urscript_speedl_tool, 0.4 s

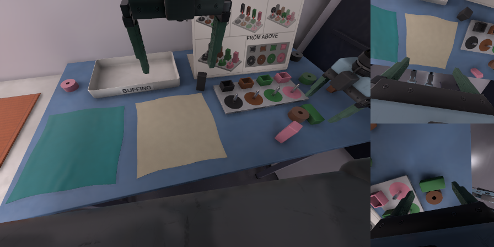R 419 307 268, 0 100 1, 15 1 -99, 94. L -11 138 223, 0 100 0, 99 0 14, 110. Base. Camera 363, 0 84 55, 100 0 0

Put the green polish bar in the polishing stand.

speedl(in_tool([0.006, 0.001, 0.069, -0.02, -0.02, 0.03]), a=5) # right
rq_move(58) # right
speedl(in_tool([0.000, 0.000, 0.000, 0.00, 0.00, 0.00]), a=5) # left
rq_move(0) # left
set_base([0.000, 0.000, 0.000])
